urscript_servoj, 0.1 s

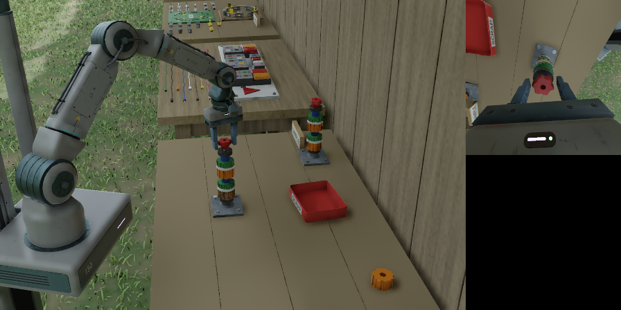R joints -69 39 -21 86 15 57 94, 383 476 238, 1 1 -100, -76 -65 -1, 54. Torso joints 594. Base. Camera 787 -1048 1006, -21 86 -46, 97 23 -3
servoj([-1.2128, 0.6766, -0.3581, 1.5096, 0.2663, 0.9925, 1.6486])
rq_move(131)
set_torso([0.594])
set_base([0.000, 0.000, 0.0000])

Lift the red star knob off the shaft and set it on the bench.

servoj([-1.2851, 0.6989, -0.4730, 1.5072, 0.3543, 1.0128, 2.0917])
set_base([0.000, 0.000, -0.0001])
